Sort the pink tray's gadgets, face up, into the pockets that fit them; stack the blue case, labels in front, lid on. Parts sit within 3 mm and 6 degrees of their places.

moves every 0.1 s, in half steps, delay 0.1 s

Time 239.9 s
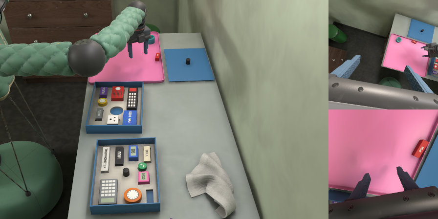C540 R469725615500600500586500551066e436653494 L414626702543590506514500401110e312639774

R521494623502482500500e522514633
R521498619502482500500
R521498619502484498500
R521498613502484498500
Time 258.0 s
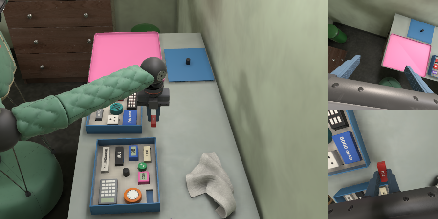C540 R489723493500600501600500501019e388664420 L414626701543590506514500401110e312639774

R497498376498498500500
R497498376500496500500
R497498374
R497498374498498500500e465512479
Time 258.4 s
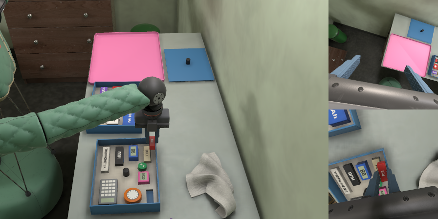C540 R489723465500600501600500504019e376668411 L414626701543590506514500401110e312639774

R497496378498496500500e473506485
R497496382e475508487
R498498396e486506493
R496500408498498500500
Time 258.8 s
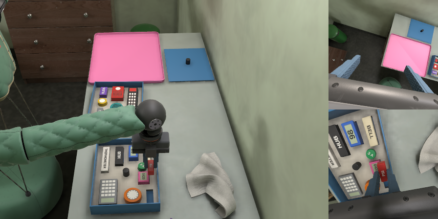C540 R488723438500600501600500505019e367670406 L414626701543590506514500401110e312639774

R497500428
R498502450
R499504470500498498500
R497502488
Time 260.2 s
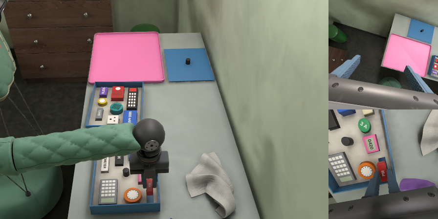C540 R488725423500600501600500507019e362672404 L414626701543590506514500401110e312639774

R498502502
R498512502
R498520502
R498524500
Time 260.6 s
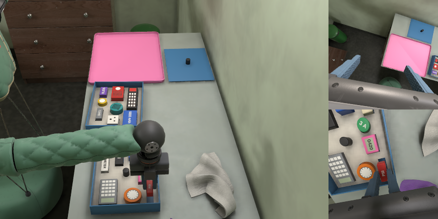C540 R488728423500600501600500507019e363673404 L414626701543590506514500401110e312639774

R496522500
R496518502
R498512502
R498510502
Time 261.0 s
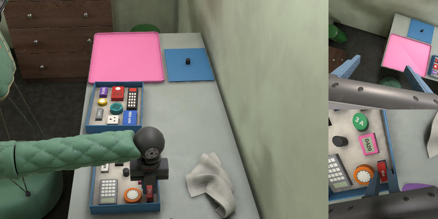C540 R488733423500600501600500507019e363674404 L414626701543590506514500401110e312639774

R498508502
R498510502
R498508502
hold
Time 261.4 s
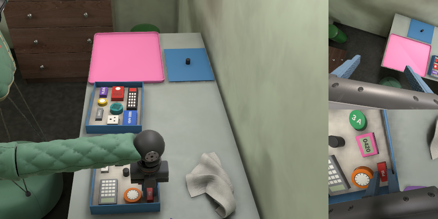C540 R488736423500600501600500507019e363675404 L414626701543590506514500401110e312639774

hold
R498498500498500500510
R498498500498500500506
hold
hold
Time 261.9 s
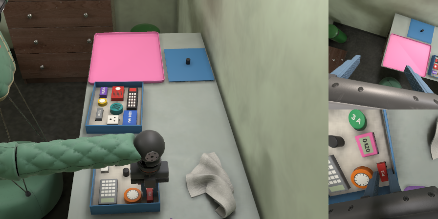C540 R488736423500600500600500507029e363675404 L414626701543590506514500401110e312639774

R496496502
hold
hold
hold
hold
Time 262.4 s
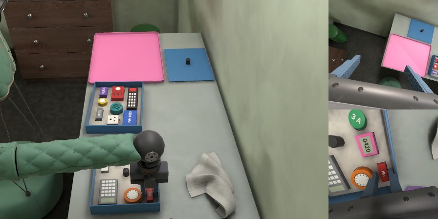C540 R488736423500600500600500507025e363675404 L414626701543590506514500401110e312639774

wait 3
R498486502
R498476502
R498466502
R496460504e510488506
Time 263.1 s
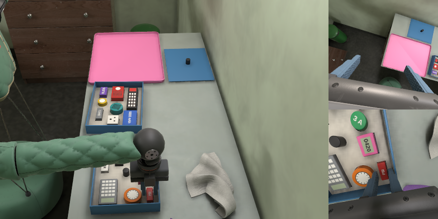C540 R488734423500600500600500507025e363675404 L414626701543590506514500401110e312639774

R487460515e500484502
R473466527500500500513e496494498
R458476542e484504493
R446486554e480506491
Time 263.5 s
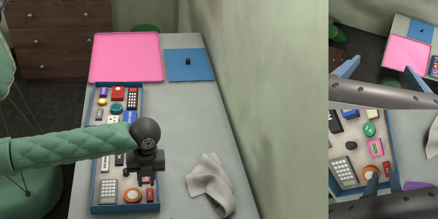C540 R484726427500600500600500507025e360673403 L414626701543590506514500401110e312640774

R442492560
R444498560
R452502552
R462506540
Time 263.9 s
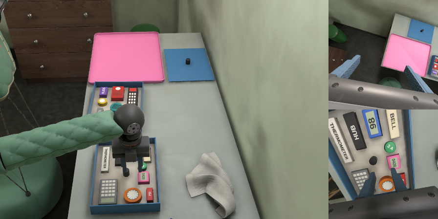C540 R473726440500600500600500507038e353675400 L413626701543590506514500401110e312639774

R473508527
R483510519
hold
hold
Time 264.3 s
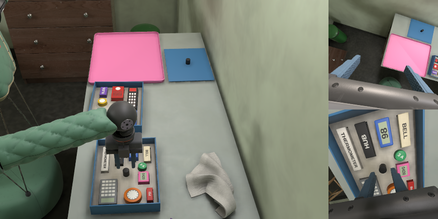C540 R468729445500600500600500507038e350676399 L414626701543590506514500401110e312639774

hold
hold
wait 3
R496510500
R496524500
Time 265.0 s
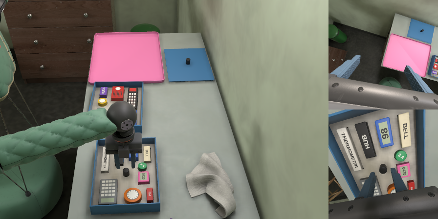C540 R468729445500600500600500507038e350676399 L414626701543590506514500401110e312639774

R498530500
R498528502
R498522502
R498512502
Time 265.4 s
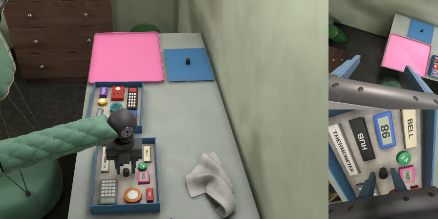C540 R468736445500600500600500507038e350678399 L414626701543590506514500401110e312639774

R498504500
hold
hold
R498496502500500500462
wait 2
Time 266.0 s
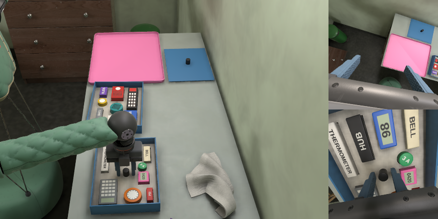C540 R468738445500600500600500507038e350678399 L414626701543590506514500401110e312639774

hold
hold
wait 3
R498486502
R498474502
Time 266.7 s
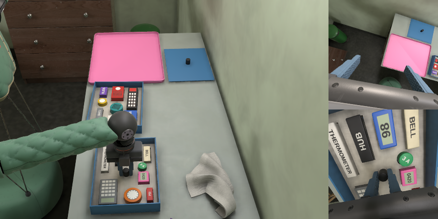C540 R468738445500600500600500507021e350678399 L414626701543590506514500401110e312639774

R498460502
R496450502
R496440502
R498438502500502498500
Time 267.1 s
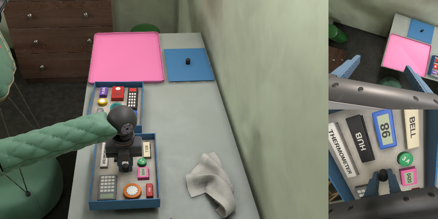C540 R467731445500600500600500507021e350677399 L414626701543590506514500401110e312640774

R498452504500510500500
R498464506500518500500e512486505
R497468512500524500500
R495466518500528498500
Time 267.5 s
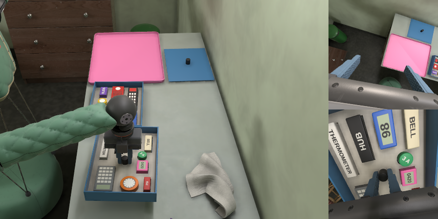C540 R467722446500600500600500497021e350676399 L414626701543590506514500401110e312639774

R493470526500528500500
R493472530500530500500
R493476532500530500500
R491480532500530500500
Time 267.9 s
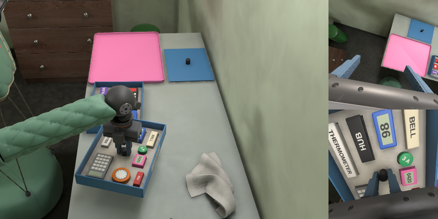C540 R467718451500600500596500473021e351674399 L414626701543590506514500401110e312639774

R491484532500528500500
R491486534500528498500
R491486534500530498500
R491486534500530500500
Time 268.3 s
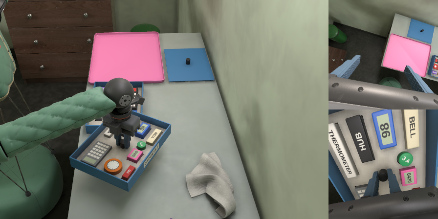C540 R465716458500600500588500452021e353674400 L414626701543590506514500401110e312639774

R491488534500530500500
R491490534500530500500e520486509
R491492532500528500500
R491490534500528500500
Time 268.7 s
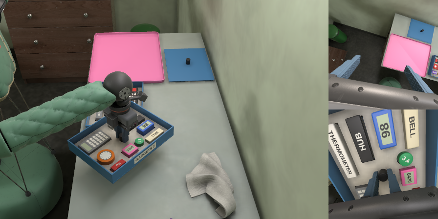C540 R464716465500600500573500432021e355673401 L414626701543590506514500401110e312639774

R491490534500528500500
R491490534500530500500
R491492534500530500500
R491492534500528500500
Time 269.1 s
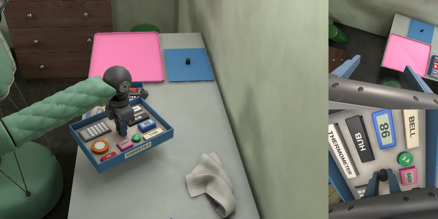C540 R462715472500600500555500417021e357671402 L414626701543590506514500401110e312639774

R491490534500528500500
R491490534500528500500
R491492534500528500500
R489492534500530500500
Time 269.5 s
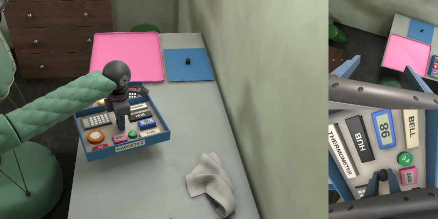C540 R461715480500600500535500406021e360670403 L414626701543590506514500401110e312639774

R489492534500530500500e522488511
R491492534500528500500e525484513
R491492534498528500500
R491490534498530500500
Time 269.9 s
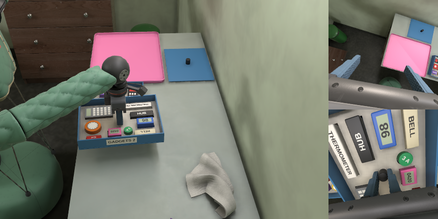C540 R460716487500600500511500401021e363669404 L414626701543590506514500401110e312639774

R491490532500528500500
R491490532500528498500
R491492532500528498500
R491492534500528500500
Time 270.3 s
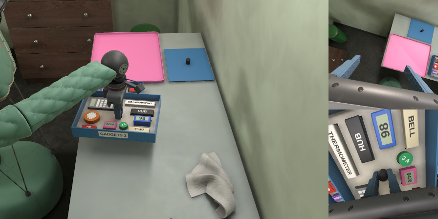C540 R458715494500600500487500401021e366667406 L414626701543590506514500401110e312639774

R491492534500530500500
R491490534500530500500
R491492534500528500500e527488515
R491492532500528500500e527484517
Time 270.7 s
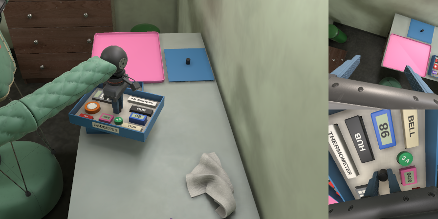C540 R457715501500600500464500407021e370666408 L414626701543590506514500401110e312639774

R491492532500530500500e527486517
R491490532500530500500e527490517
R491492532500528500500e527490517
R491492532500528500500e527490517
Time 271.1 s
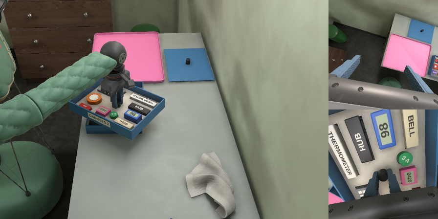C540 R455715509500600500443500418021e374664411 L414626701543590506514500401110e312639774

R491492534500528500500e529488519
R491492534500528500500e529486521
R491492532500530500500
R491494532500530500500
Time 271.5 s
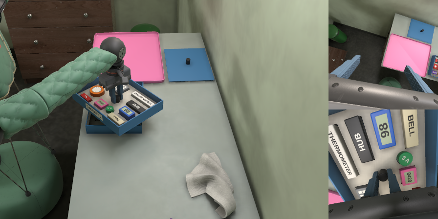C540 R454715516500600500425500433021e378661414 L414626701543590506514500401110e312639774

R491494532500528500500
R491496530500528500500
R491496532500528500500
R491498532500528500500
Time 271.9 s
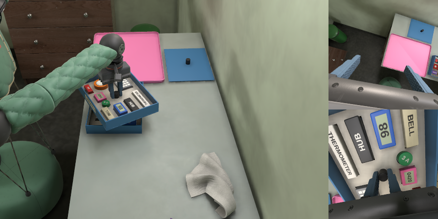C540 R453716523500600500412500453021e383660417 L414626701543590506514500401110e312639774

R491500530500528500500
R491502530500530500500e527486523
R493504530500530500500
R493506526500528500500
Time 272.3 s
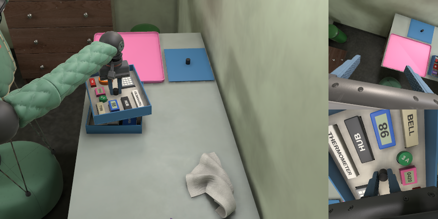C540 R451718530500600500403500475021e387658420 L414626701543590506514500401110e312639774

R495510518500524500500
R497512512500520500500
R496508506500514500500
R496504500500508500500
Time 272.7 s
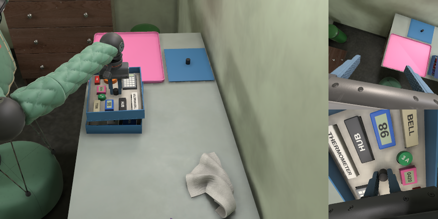C540 R451722534500600500400500493021e390658423 L414626701543590506514500401110e312639774

R496498500500506500500
hold
R498492500
hold
hold
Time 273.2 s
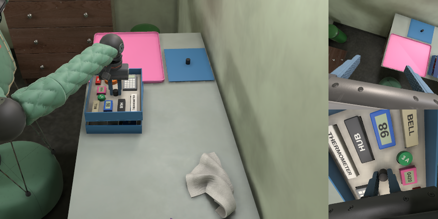C540 R451723534500600500400500497021e391658423 L414626701543590506514500401110e312639774

hold
R498494498
R498494496
hold
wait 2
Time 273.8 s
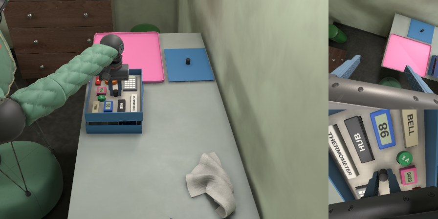C540 R451723534500600500400500497021e390658423 L414626701543590506514500401110e312639774

R498494500500504500500
R498494500500506500500
R498496500
R498500500500502500500
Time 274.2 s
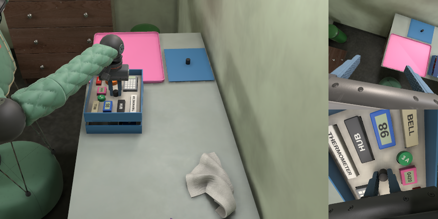C540 R451723534500600500400500499021e391658423 L414626701543590506514500401110e312639774

R498504498
R498506498
R498506500
R498504500500502500500
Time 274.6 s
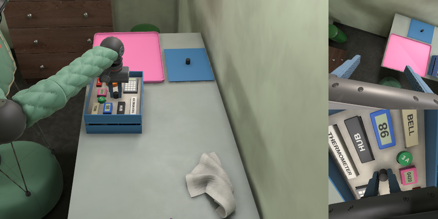C540 R451726534500600500400500500021e391659423 L414626701543590506514500401110e312639774

R498502498
R498502498
R498502500
R498500500
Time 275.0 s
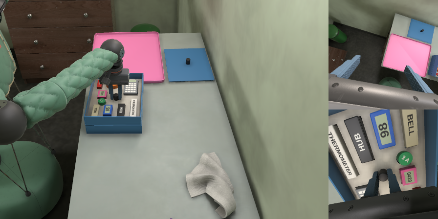C540 R451728534500600500400500501021e391660423 L414626701543590506514500401110e312639774

hold
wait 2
R498500500500500500513
hold
hold
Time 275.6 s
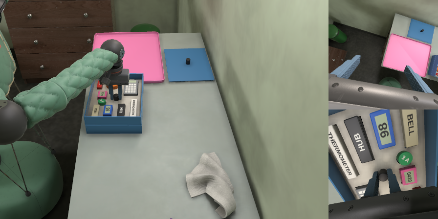C540 R451728534500600500400500501027e391660423 L414626701543590506514500401110e312639774

hold
R498498498
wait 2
R498486498e504488506
R498472498e502486504
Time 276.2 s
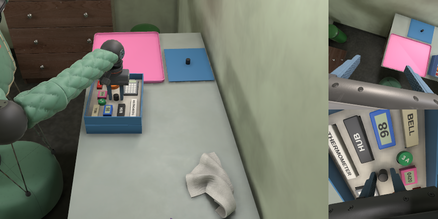C540 R451729534500600500400500501034e391661423 L414626701543590506514500401110e312639774

R498458500e502490502
R500452504e506484508
R517458519
R536468541500498500504
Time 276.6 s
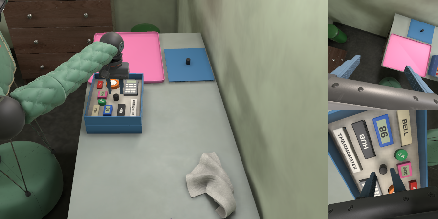C540 R451720535500600500400500501034e391657423 L413626701543590506514500401110e312639774

R553482560
R563490571500498500500
R567494575e574482583
R567496577500498498500
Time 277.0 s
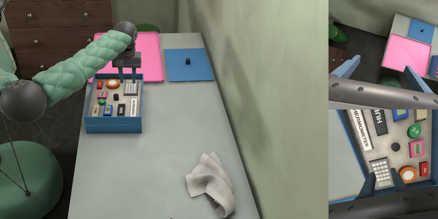C540 R464717549499600500400499499038e403653435 L414627701543590506514500401110e312639774

R565496575502498498500
R565496575502498498500
R567498573500498498500
R569498575500496498500
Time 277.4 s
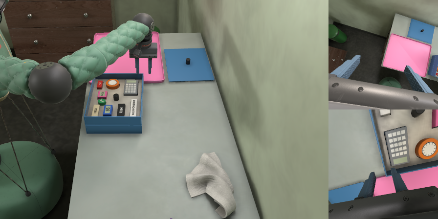C540 R479717566500600500400500498038e416650453 L413626702543590506514500401110e312639774

R567496575e554500598
R567496575e550502600
R567496575502498498500e546508600
R569498577
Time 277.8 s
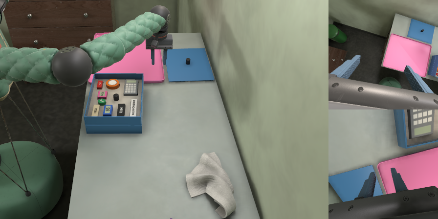C540 R495717583500600500400499496038e427649473 L414627702543590506514500401110e312639774

R569498575500498498500
R567498573
R569498575500498498500
R567500573502498498500
